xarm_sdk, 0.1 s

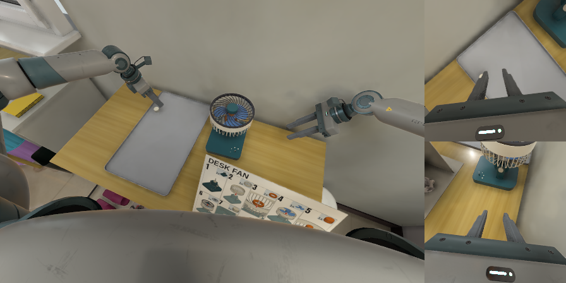R 543 -290 901, 6 59 -80, 100 -10 0, 46. L 653 323 905, 19 -23 -95, -74 -68 1, 41. Base. Head 6 60. Camera 121 6 1502, 49 5 -87, 10 -99 0
right.set_servo_cartesian([543.4, -290.0, 900.8, 179.9, -36.5, 84.4])
right.set_gripper_position(308)
left.set_servo_cartesian([653.0, 323.4, 905.2, 179.5, -17.3, -47.4])
left.set_gripper_position(274)
base.move(0.0, 0.0, 0.0)
head.move(5.8, 60.3)

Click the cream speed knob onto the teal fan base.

right.set_servo_cartesian([543.6, -290.0, 900.4, 179.9, -36.5, 84.4])
left.set_servo_cartesian([669.6, 369.2, 859.0, 180.0, -19.7, -39.0])
base.move(0.1, 0.0, 0.0)
